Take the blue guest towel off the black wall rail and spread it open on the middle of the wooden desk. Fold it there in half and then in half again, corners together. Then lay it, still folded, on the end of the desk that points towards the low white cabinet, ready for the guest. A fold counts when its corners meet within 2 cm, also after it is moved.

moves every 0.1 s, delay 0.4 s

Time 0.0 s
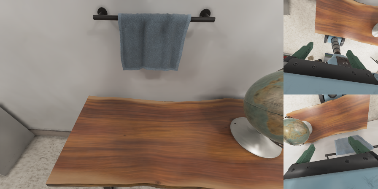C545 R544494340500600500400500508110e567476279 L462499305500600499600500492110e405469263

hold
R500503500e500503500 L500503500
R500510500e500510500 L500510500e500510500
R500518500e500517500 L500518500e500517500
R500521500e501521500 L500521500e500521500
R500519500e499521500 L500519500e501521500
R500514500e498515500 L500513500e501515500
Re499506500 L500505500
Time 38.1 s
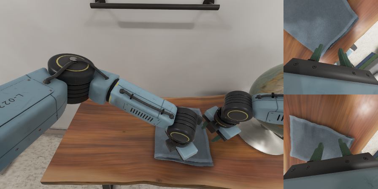C545 R572628314503599512537510408050e627542269 L535629298515599508534502406050e457549311

R500502485500511502500 L489503500501510504500
R500502492 L494502500
R500501497499501500500 L498500500500501501500
hold
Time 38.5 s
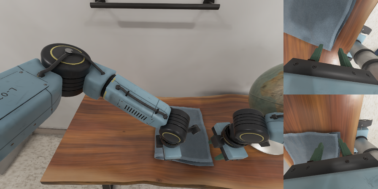C545 R572630298501600510500510400050e631545261 L524631299503600509499509400050e456544312

R500500501
hold
hold
R499505501 L500506501
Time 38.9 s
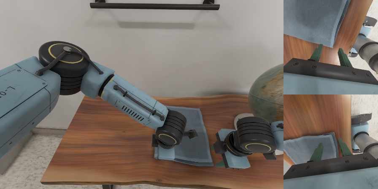C545 R572631294501600509490509401050e632545258 L520632299501600510490510401050e455543313

R497515501 L500516501
R496525502 L499525501
R496531503 L499531501
R496531503 L499531501
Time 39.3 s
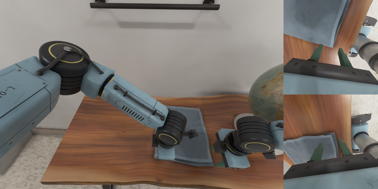C545 R572631294501600509490509401050e632545259 L521632299501599510490510401050e455543313

R496525502 L499525501
R497516501 L499516501
R499508501 L499509500
R500504500
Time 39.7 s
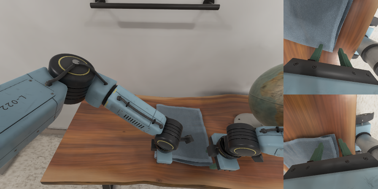C545 R571643295501600509490509401050e629550263 L520643299501600510490510401050e457550311

R500503500
L499503500
hold
hold
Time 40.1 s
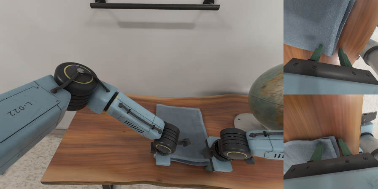C545 R570649296501600509490509401050e627554266 L520649300501600510490510401050e457555311

R500502500500500500460 L499503500500500501460
R500502500500500500460 L499503500500500501460
R500503500500500500460 L500503502501500500460
R500503498499500500490 L499503499500500500490
R500503497498500500490 L499503498499500500492
R501503499499500501490 L499503501499500501490
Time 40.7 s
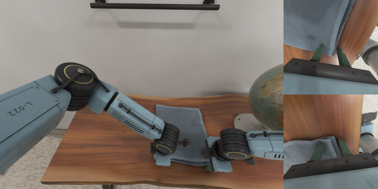C545 R570648296501599510490510401043e627554266 L520649300501600510490510401037e457555310

R501503498499500501490 L499503501499500501490
R501503497499500500492 L499504498499500500494
R501504498498500500493 L499504498500499500494
R501504498498500500495 L499504499499499501495
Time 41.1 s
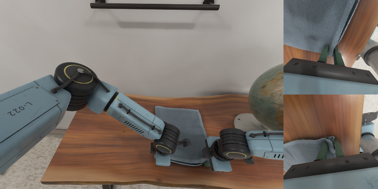C545 R569648297501599510490510401016e627555266 L520648300501599511490511401013e457555310

R501504498499501500495 L499504499499500501500
hold
hold
hold
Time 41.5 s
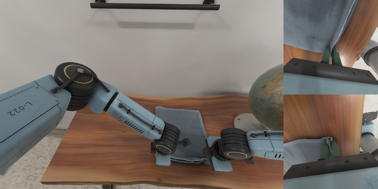C545 R570648297500599510490510401007e627554265 L521648300501599511490511401008e457555310

R501495501499500499500 L499495503500500500500
R502484506500500497500 L500484508502500500500
R503472514502499496500 L501472515505500500500
R503464519503499495500 L502464519507500500500
R504464526503500494500 L502464527508500499500
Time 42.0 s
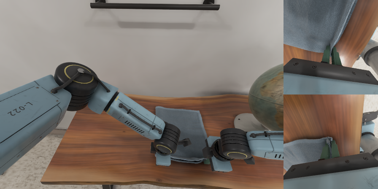C545 R570648297501599510490510401007e627554265 L521648300501599511490511401008e457555310

R504469533503500494500 L504468535508500499500e498475503
R505476540504499494500 L504475541509500499500e499478502
R506484543504499493500e487489521 L505483544509500499500
R506495545504500493500 L505494546509500500500
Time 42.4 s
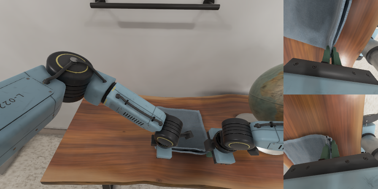C545 R570637302506599513491513401007e628550266 L521637306501599517490517402007e456547312

R505504545504500494500 L505504547509500500500
R505513541504499495500 L504513543508500499500
R504516538504499495500 L504516539507500499500
R503514528503500496500 L503514530505500500500
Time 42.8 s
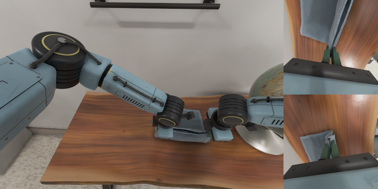C545 R572626318515597518494519402007e623544274 L523626323503596529490530405007e455538313

R503510519 L502510520504500500500
R502505509 L501505509
hold
R500501500
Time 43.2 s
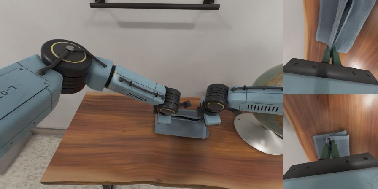C545 R575630337523595523496524403007e615546283 L525630342504592540491540409007e457543312

hold
hold
hold
R501505507499500500500 L500505506
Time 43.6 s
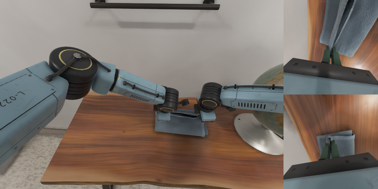C545 R575633342524594524496526403007e612548285 L526633347504590543491543410007e459546312

R502511515496500500500 L501511512499499500500
R503516521494500501500 L502515517
R503517523494500501500 L502516519499499500500
R502515519495500501500 L502514515
R502510515496500501500 L501510511500499500500
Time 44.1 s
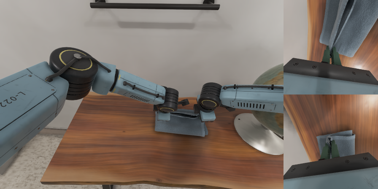C545 R576634343524594524496525403007e612549286 L526634348504590543491543410007e459547312

R501505507e491501506 L501505507
R501502502 Le504499499
hold
R500500500
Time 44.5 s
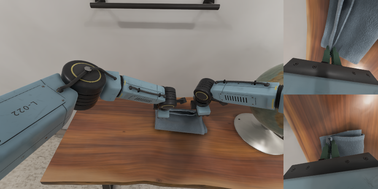C545 R577640352523596515496516401007e603553291 L527640355503591541492541409007e464553309

hold
R500500500500500500523 L499500500500499500523
hold
L500500500
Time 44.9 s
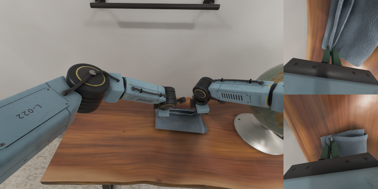C545 R577642354522597513496514401007e601553292 L527642357503591541493541409007e465554308

hold
hold
hold
hold
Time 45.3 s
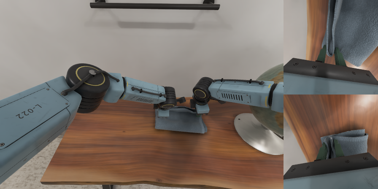C545 R577642354522597513496515401029e601553292 L527642357502591541494541409030e465554308

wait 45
R500495499500500500520 L500492500500500500527
R499489498 L500482500
R498481497 L500471499499500500500
R497474495 L501466497497501498500
R493468488 L503470493491502495500
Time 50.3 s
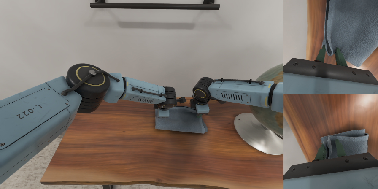C545 R577642354522597513496514401030e601553292 L527641357502591541494541409030e465554308

R488465480 L504480488485502491500
R484466474 L504492486482502489500e483501504
R481469470499500499500e508481496 L504502486481503489500
R482475471 L504508488484503490500
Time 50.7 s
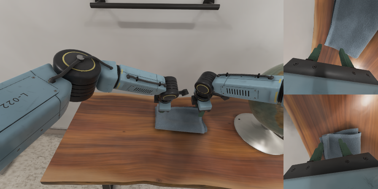C545 R576632352522597513496515401050e604549291 L527628356505593538494538408057e461547311

R484480474 L503509491487502492500
R488486480 L502508493490501494500
R492490487 L502506495494501496500
R495495494
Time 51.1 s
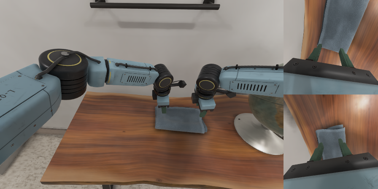C545 R568618340522597513496515401050e610541288 L529626350521597511494513401057e454547312

L500501499499500500500
hold
L500500500
L500501500
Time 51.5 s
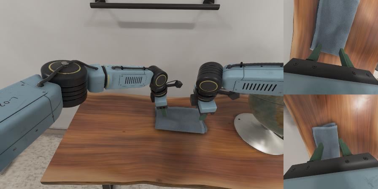C545 R563612333522597513496514401050e611538287 L530629347528596499492501400057e453553312

R500500499 L500510501
L499520503
L498528504
L498531504
L499528503
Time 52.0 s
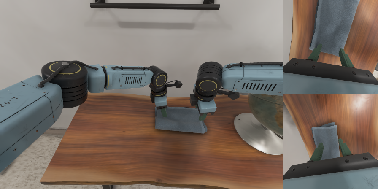C545 R563612333522597513496514401050e611538287 L530629347528596498493500400057e453553311

L499521503
L500512502
L501506501
hold
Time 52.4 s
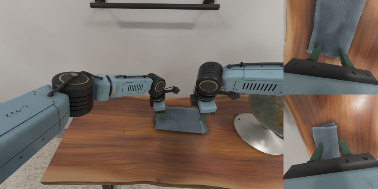C545 R563612332522597513496514401050e611538287 L529640348528596498493500400057e457561309

hold
hold
hold
L500502500500500500490
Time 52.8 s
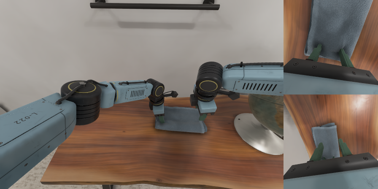C545 R563612333522597513496514401050e611538287 L529646349528596498492500400057e460565306

L500502500500500500490
L500502500500500500490
L500502500500500500490
L500502500500500500490
L499502500500500500490
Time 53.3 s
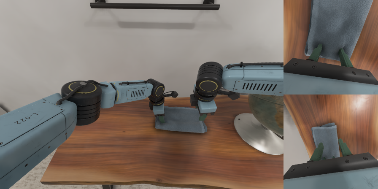C545 R563612332522597513496514401050e611538287 L530646349528596498492500400048e460565306

L499502500500500500490
L499502500500500500490
L499502500500499501490
L500502500500499501490
